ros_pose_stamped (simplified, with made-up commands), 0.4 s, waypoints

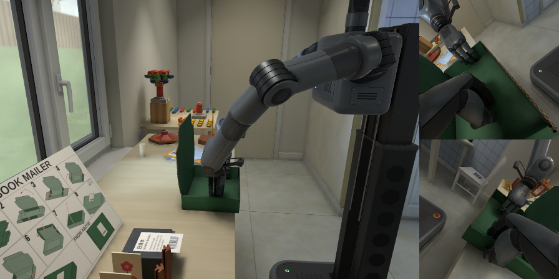R 453 -166 729, 0 3 -100, 8 100 3, 17, tips 17 35 122, 25 68 125, 6 69 124, -15 68 121. L 479 49 722, 1 19 -98, 1 98 19, 20, tips 17 -28 124, 25 -65 125, 6 -65 124, -14 -65 121. Base. Camera 467 1025 1242, 5 -96 -29, -100 -5 1
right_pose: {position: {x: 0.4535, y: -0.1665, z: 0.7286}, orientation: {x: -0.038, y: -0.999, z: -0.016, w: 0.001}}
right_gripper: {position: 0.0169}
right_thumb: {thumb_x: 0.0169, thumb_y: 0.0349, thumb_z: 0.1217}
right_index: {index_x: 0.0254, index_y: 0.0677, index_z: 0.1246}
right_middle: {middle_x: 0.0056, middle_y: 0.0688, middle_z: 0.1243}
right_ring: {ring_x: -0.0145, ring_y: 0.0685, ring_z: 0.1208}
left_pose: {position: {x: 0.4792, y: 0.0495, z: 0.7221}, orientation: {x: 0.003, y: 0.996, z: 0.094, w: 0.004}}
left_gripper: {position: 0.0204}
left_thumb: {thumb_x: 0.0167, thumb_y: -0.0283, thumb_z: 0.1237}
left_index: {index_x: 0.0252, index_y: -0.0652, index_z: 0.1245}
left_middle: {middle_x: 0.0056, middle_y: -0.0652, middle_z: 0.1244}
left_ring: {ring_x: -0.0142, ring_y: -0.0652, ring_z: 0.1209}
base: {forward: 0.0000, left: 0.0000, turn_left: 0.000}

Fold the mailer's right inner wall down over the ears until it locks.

right_pose: {position: {x: 0.4553, y: -0.1699, z: 0.7268}, orientation: {x: -0.041, y: -0.997, z: -0.072, w: 0.001}}
right_gripper: {position: 0.0007}
right_thumb: {thumb_x: 0.0198, thumb_y: 0.0563, thumb_z: 0.1137}
right_index: {index_x: 0.0244, index_y: 0.0502, index_z: 0.1184}
right_middle: {middle_x: 0.0056, middle_y: 0.0589, middle_z: 0.1213}
right_ring: {ring_x: -0.0145, ring_y: 0.0625, ring_z: 0.1190}
left_pose: {position: {x: 0.4762, y: 0.0541, z: 0.7090}, orientation: {x: 0.006, y: 0.995, z: 0.104, w: 0.004}}
left_gripper: {position: 0.0299}
left_thumb: {thumb_x: 0.0168, thumb_y: -0.0281, thumb_z: 0.1237}
left_index: {index_x: 0.0270, index_y: -0.0831, index_z: 0.1273}
left_middle: {middle_x: 0.0056, middle_y: -0.0653, middle_z: 0.1244}
left_ring: {ring_x: -0.0138, ring_y: -0.0648, ring_z: 0.1202}
base: {forward: -0.0003, left: 0.0000, turn_left: -0.001}
